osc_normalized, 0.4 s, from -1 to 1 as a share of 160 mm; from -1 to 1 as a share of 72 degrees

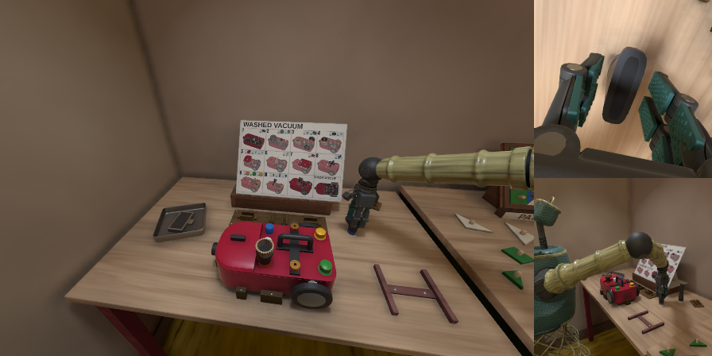R 801 -128 78, 0 0 -100, 98 21 0, 51. Base. Camera 135 29 626, 81 28 -52, 33 -94 0

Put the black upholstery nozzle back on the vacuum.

[0.000, 0.002, -0.165, -0.005, -0.008, -0.006, 0.10, 0.000, 0.000, 0.000]
